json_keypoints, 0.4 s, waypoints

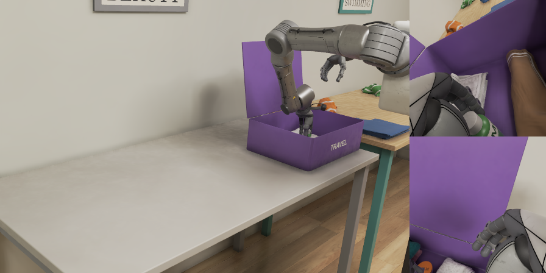R 556 -361 303, -8 44 -90, 100 -1 -10, 54, tips 13 16 134, 25 86 135, 6 86 135, -11 87 132. L 532 -175 63, -5 -3 -100, -44 90 0, 41, tips 14 -22 134, 25 -79 136, 7 -78 135, -11 -78 131. Base. Camera -479 1556 667, 65 -69 -31, -71 -70 7
{"right": {"points": [566.3, -413.1, 410.2, 519.5, -360.2, 306.4, 593.3, -361.0, 299.2], "thumb": [12.9, 15.7, 134.0], "index": [24.9, 86.0, 135.3], "middle": [6.4, 86.1, 135.1], "ring": [-11.3, 86.8, 131.5]}, "left": {"points": [537.9, -172.0, 182.5, 518.1, -147.8, 62.7, 545.0, -202.4, 62.7], "thumb": [13.9, -21.8, 133.7], "index": [25.3, -79.5, 135.5], "middle": [7.0, -78.1, 134.9], "ring": [-11.1, -78.0, 131.5]}, "base": [0.0, 0.0, 0.000]}

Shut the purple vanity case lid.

{"right": {"points": [566.2, -412.9, 410.1, 519.2, -360.0, 306.3, 593.5, -360.8, 299.0], "thumb": [13.2, 15.0, 133.8], "index": [24.9, 86.5, 135.1], "middle": [6.4, 85.6, 135.3], "ring": [-11.4, 86.5, 131.5]}, "left": {"points": [538.0, -171.7, 182.8, 516.1, -144.6, 63.1, 546.6, -205.2, 63.0], "thumb": [13.7, -18.2, 133.6], "index": [25.3, -83.2, 135.5], "middle": [6.5, -83.5, 135.0], "ring": [-11.1, -84.2, 131.5]}, "base": [0.0, -0.6, 0.000]}
